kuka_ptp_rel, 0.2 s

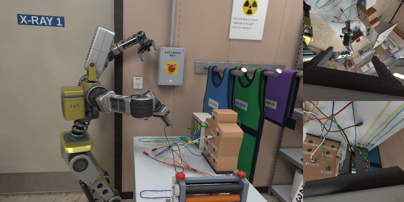R joints 116 77 -115 139 -123 73 56, 417 -283 1000, 62 -8 -78, -13 97 -21, 11. L joints 143 20 -118 48 0 93 -111, 438 46 1391, -10 -78 -62, 51 -58 64, 110. Torso joints 399. Base. Camera -197 -1172 1385, 47 85 -23, 88 -48 4

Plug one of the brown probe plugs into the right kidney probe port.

R: PTP_REL {A1 0.15, A2 -5.92, A3 1.49, A4 -3.48, A5 2.18, A6 2.28, A7 2.49}
R: GRIP(0.5)
L: PTP_REL {A1 -0.15, A2 -0.01, A3 -0.02, A4 -0.20, A5 0.00, A6 0.12, A7 -0.09}
